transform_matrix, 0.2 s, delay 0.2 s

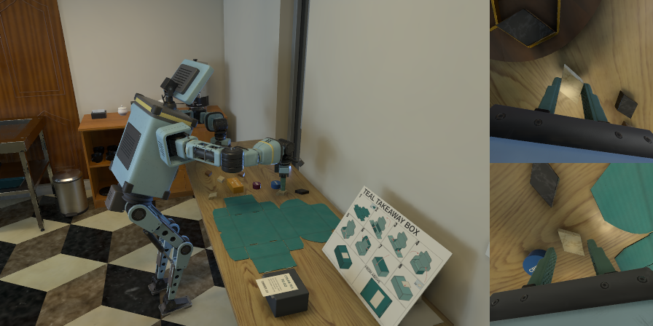R 481 -532 48, -1 0 -100, -55 -83 0, 52. L 389 -39 43, 0 1 -100, 64 -77 -1, 35. Base. Camera -517 -1827 880, 47 79 -40, 86 -51 0
right matrix: 0.833 -0.554 -0.005 0.481 -0.554 -0.833 -0.002 -0.532 -0.003 0.005 -1.000 0.048; gripper: 0.052
left matrix: 0.765 0.644 0.001 0.389 0.644 -0.765 0.013 -0.039 0.009 -0.009 -1.000 0.043; gripper: 0.035
base: 0.000 0.000 0.000

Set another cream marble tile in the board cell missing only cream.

right matrix: 0.833 -0.554 -0.005 0.481 -0.554 -0.833 -0.003 -0.532 -0.003 0.005 -1.000 0.049
left matrix: 0.744 0.668 0.003 0.409 0.668 -0.744 0.010 0.031 0.009 -0.006 -1.000 0.074; gripper: 0.000
